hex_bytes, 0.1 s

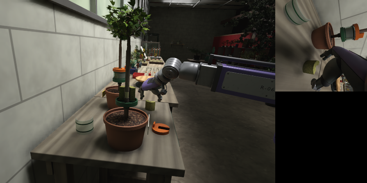R 80 264 768, 22 83 50, -92 0 40, 76, tips 15 2 122, 24 95 122, 6 92 123, -9 31 78, -18 32 70. Base. Camera 1180, 2 29 96, 100 -5 0

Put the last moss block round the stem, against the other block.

81880081580675180C2F8800800800800800800800800800800800800800800800800800800
